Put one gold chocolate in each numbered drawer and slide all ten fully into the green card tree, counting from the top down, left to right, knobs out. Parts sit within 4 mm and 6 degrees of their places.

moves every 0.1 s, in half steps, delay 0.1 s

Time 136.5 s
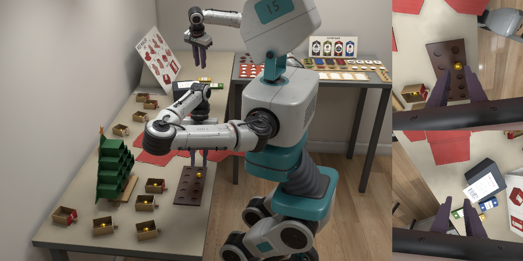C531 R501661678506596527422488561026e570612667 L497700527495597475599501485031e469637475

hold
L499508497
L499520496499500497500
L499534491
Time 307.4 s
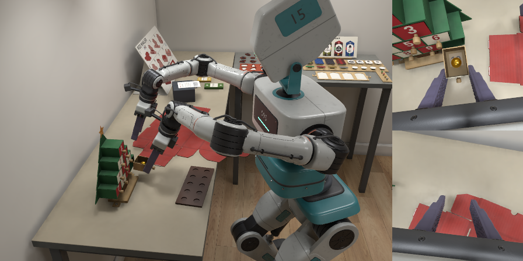C531 R432698582465594505514500599056e503645636 L451700526456589510523500597046e517627455

L487502502
L490506499
L491506497
L490506499
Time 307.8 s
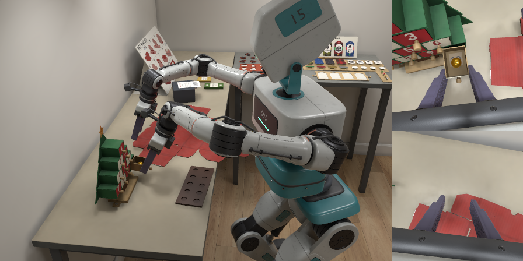C531 R432698582465594505514500599056e503645636 L448700526456589510523500597046e516628456

L487500502497496495500
L485494506497492491496
L481492506498490487509
L478494508498490487500
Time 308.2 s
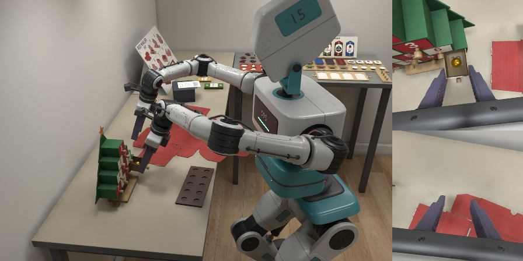C531 R432698582465594505514500599056e503645636 L445700527460591508520500598046e515629460

L477494507499492491500
L479496506500496494500
L486498504
L493500502498500499510
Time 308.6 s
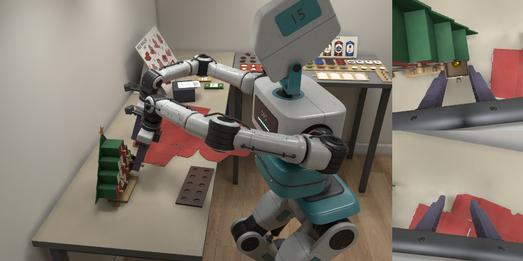C531 R432698582465594505514500599056e503645636 L440699528467594505515500599046e514632469

L496500501
L502500501500500500500
L522500497
L541500491
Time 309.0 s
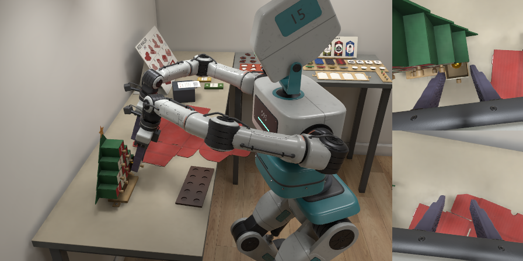C531 R432698582465594505514500599056e503645636 L441699529467594505515500599056e514633470

L544500483e509476454
L534502475e510478457
L518504466500500500500
L505506461
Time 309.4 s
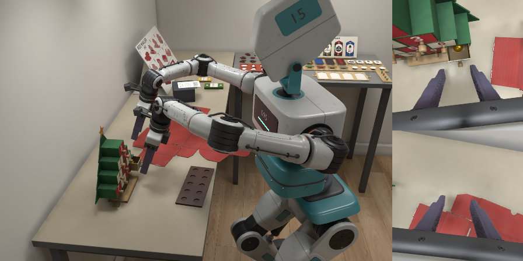C531 R432698582465594505514500599056e503645636 L449699524466594505515500599056e515628461

L497504472
L492502485
L487502496
L481502500
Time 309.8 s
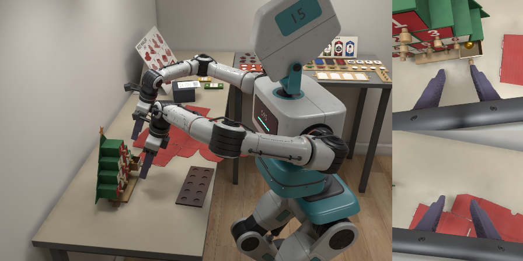C531 R432698582465594505514500599056e503645636 L448700519466594505515500599056e516629456

L477500505
L473498506
L475500504
L482500502
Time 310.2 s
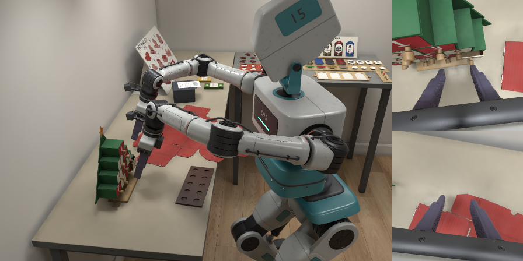C531 R432698582465594505514500599056e503645636 L443700520467594505515500599056e515631459

L487500500
L494498500
L507494498
L521484494
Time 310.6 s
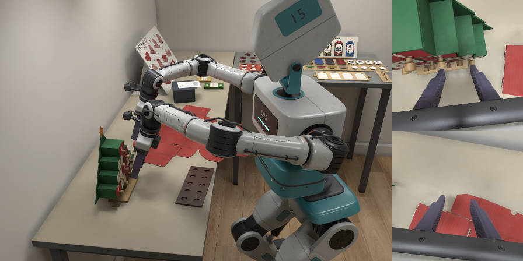C531 R432698582465594505514500599056e503645636 L441700520467594505515500599056e514632462

L530460485501500504500e516464465
L536436476501498504540e525450456
L536420468501498504540e531448451
L535412465502500507540e534452450
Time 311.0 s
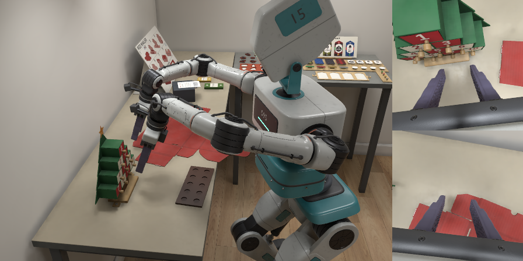C531 R432698582465594505514500599056e503645636 L447689516464593505514500599056e518625455

L533412465502500507540e537456453
L530418466501500504540e534462463
L521438475499500502529
L512462483499500502500
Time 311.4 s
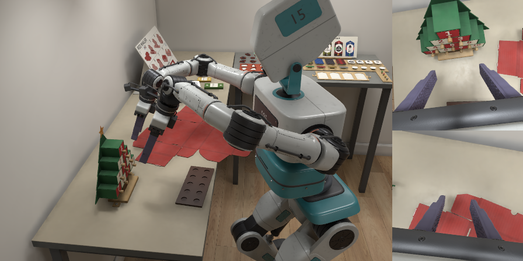C531 R432698582465594505514500599056e503645636 L454671509459591506514500599096e525615445

L504484493
hold
L500500500
hold
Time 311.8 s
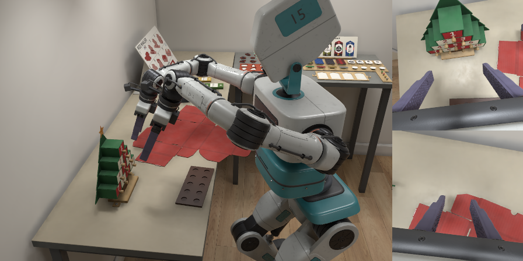C531 R432698582465594505514500599056e503645636 L455667507458591506514500599110e527613443

hold
hold
hold
hold
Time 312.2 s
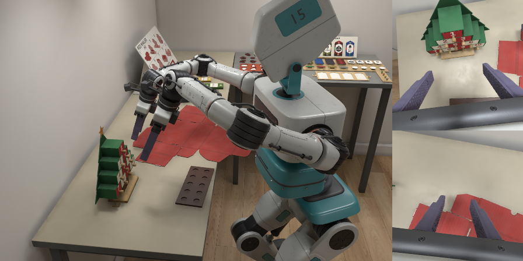C531 R432698582465594505514500599056e503645636 L455667507458591506514500599110e527613443

hold
hold
hold
hold
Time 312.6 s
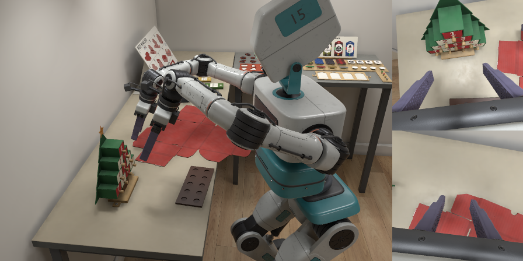C531 R432698582465594505514500599056e503645636 L455667507458591506514500599110e527613443

done
